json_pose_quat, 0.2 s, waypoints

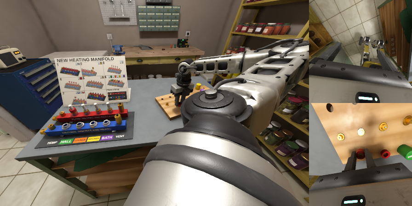R 173 -552 61, 1 0 -100, -61 -79 0, 26. L 305 264 318, 0 0 -100, 0 -100 0, 110. Base. Head -62 38. Camera 80 -76 429, 37 -69 -62, -88 -47 0
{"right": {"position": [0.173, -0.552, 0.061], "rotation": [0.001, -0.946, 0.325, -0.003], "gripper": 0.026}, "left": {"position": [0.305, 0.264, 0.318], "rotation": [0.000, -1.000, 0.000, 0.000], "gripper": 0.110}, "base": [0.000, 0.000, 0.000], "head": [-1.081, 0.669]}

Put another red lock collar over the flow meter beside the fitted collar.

{"right": {"position": [0.182, -0.545, 0.096], "rotation": [-0.001, -0.946, 0.325, -0.001], "gripper": 0.018}}
